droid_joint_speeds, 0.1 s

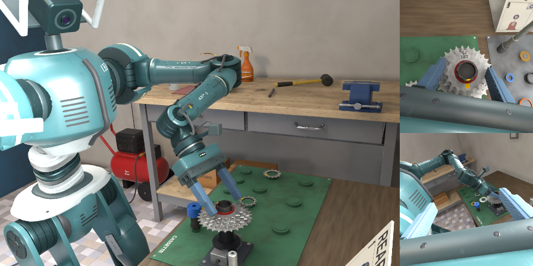R joints 13 43 53 128 -48 98 -13, 266 -289 389, 32 93 -19, 94 -34 -6, 110. L joints 89 18 -101 111 42 -74 -93, 487 -30 138, 65 -19 -74, -28 -96 0, 70. Torso joints 433. Base. Camera 792 -633 536, -47 82 -33, 88 48 -7

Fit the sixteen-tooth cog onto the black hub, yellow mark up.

[0.00, 0.00, 0.00, 0.00, 0.00, 0.00, 0.00, 0.00, 0.12, 0.42, 0.01, 0.41, 0.02, 0.11, -0.17, 0.28, 0.000, 0.000, 0.000, 0.00]
